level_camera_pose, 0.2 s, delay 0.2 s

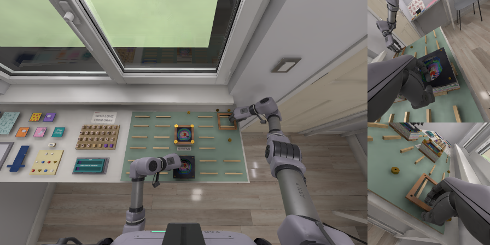R 354 785 318, 0 100 0, -100 0 1, 25, tips 15 27 124, 22 67 125, 5 66 126, -11 40 66, -27 38 59. L -49 754 23, 0 100 -5, -96 -1 -28, 2, tips 15 -32 108, 22 -55 109, 5 -44 66, -12 -42 58, -27 -39 53. Base. Head 0 69. Camera 814, 0 93 36, 100 0 0
R589696329500600500400500501025t500500500i500500500m500500500r500500500l500500500 L488688256500600495404499472002t500500500i500500500m500500500r500500500l500500500 B500500500 E500500

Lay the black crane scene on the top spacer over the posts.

R588696329500600500400500501024i500499500 L488689256500600495404499472000t501496498i500504498r500501500 E499500
